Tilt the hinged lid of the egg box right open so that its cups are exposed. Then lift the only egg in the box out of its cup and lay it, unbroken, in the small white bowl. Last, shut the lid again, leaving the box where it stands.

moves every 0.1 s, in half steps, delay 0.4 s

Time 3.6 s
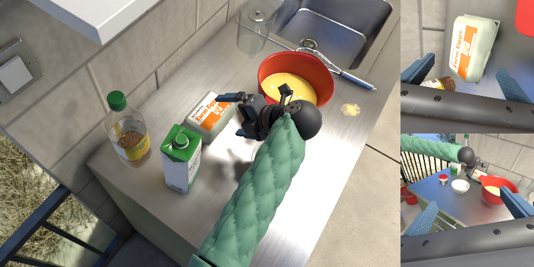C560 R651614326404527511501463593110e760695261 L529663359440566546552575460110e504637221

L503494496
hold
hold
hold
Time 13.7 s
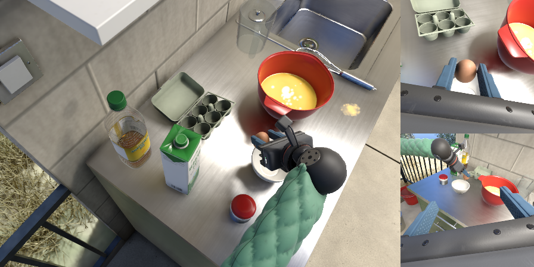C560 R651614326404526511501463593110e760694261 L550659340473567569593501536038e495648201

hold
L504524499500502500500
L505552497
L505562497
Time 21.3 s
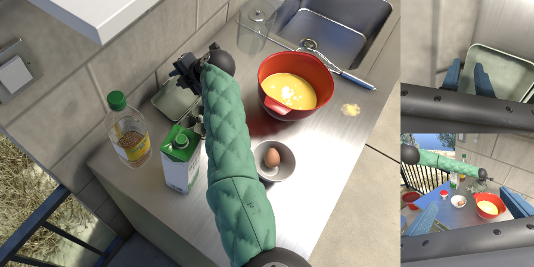C560 R651576327404526511501463593110e760657260 L490674399448573544559568456026e534605249

L507492495500500500497
hold
L505492493500500500497
L503492492500500500497
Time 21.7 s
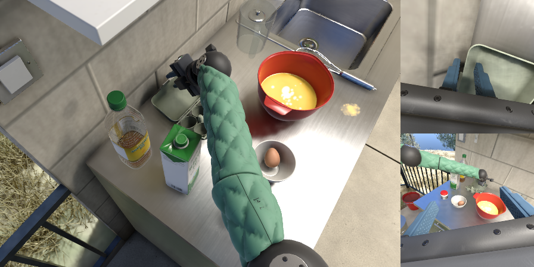C560 R651576326404526511501463593110e760657261 L489676399448574543559568456026e539605252

L503492492500500500497
L505492493500500500497
L503492490500500500497
L505492491500500500497
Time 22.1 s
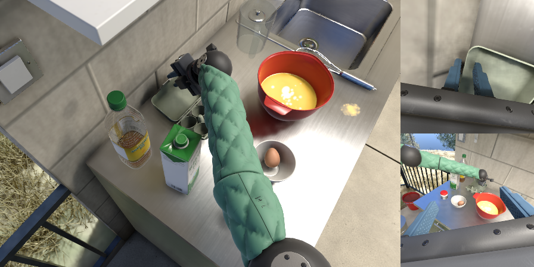C560 R651576327404526511501463593110e760656261 L489676400448574543559567456020e539605252

L503492492502500500497
L505494493502500500497
L505494493500500500497
L505494493500500500497
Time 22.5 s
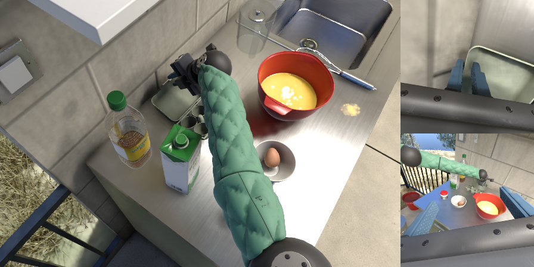C560 R651576326404526511501463593110e760656261 L489676400448574543559567456014e539605252

hold
hold
L505488491
L508484489
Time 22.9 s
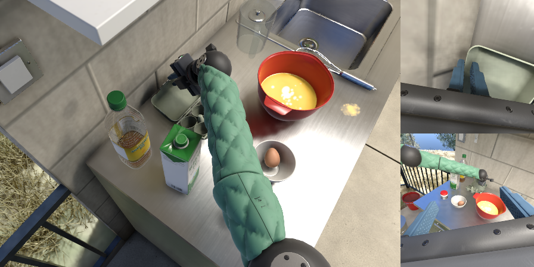C560 R651576326404527511501463593110e760656261 L489676400448574543559567456012e539605252

L508480489
L509480491500502502497
L509480491
L509480491500500500500
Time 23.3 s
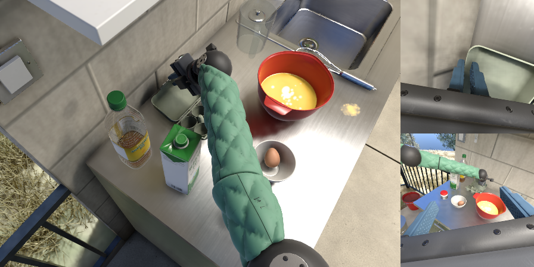C560 R651576327404526511501463593110e760656261 L489675399448574543559567456012e539605252

L509480491
L511482492500500500497
L511482492
L511480492
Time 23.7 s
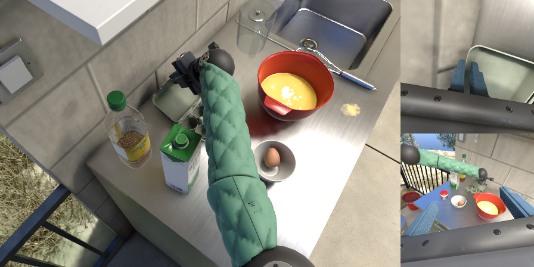C560 R651576326404526511501463593110e760656261 L490672398448573544558568455010e535604250

L509480491
L509480491
L511482492
L511482492
